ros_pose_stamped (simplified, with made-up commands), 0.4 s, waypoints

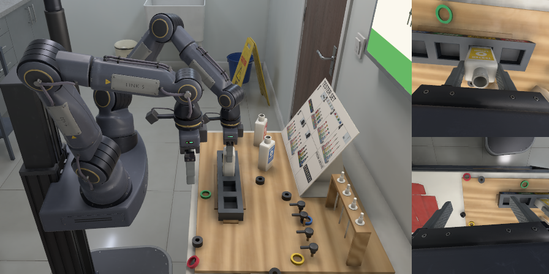R 320 -310 311, 0 0 -100, 0 100 0, 110. L 471 -5 125, 0 -1 -100, 10 99 -1, 55. Base. Camera 292 -1119 907, 7 84 -53, 100 -9 0
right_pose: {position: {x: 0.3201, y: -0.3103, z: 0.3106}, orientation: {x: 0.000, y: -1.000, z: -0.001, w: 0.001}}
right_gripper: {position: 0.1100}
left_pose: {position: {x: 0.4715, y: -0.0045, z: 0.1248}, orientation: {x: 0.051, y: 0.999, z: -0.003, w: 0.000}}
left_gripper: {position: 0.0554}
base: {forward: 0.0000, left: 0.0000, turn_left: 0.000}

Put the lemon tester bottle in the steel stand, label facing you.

right_pose: {position: {x: 0.3199, y: -0.3104, z: 0.3107}, orientation: {x: 0.000, y: -1.000, z: -0.001, w: 0.001}}
left_pose: {position: {x: 0.4716, y: -0.0042, z: 0.1238}, orientation: {x: 0.051, y: 0.999, z: -0.003, w: 0.001}}
left_gripper: {position: 0.0674}
